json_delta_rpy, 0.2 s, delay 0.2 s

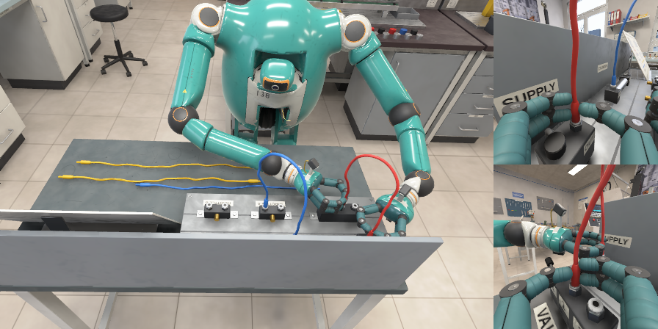R 547 166 93, 59 81 0, 81 -59 9, 7, tips 0 -13 128, 12 12 130, -12 12 130. L 651 191 105, 66 -75 -7, -75 -65 -10, 7, tips 0 12 127, 12 -12 132, -12 -12 130. Base. Camera 1023 -128 704, -70 3 -71, 0 100 5

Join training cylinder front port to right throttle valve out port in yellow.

{"right": {"position": {"x": 0.1, "y": -0.8, "z": -0.3}, "grip": 0.17, "thumb": {"thumb_x": 0.0, "thumb_y": 1.5, "thumb_z": -0.9}, "index": {"index_x": 0.0, "index_y": -2.1, "index_z": -0.6}, "middle": {"middle_x": 0.0, "middle_y": -1.1, "middle_z": -0.6}}, "left": {"position": {"x": 0.1, "y": -0.5, "z": -0.1}, "grip": 0.17, "thumb": {"thumb_x": 0.0, "thumb_y": -2.3, "thumb_z": -0.6}, "index": {"index_x": 0.0, "index_y": 1.9, "index_z": 0.7}, "middle": {"middle_x": 0.0, "middle_y": 1.1, "middle_z": -0.2}}}
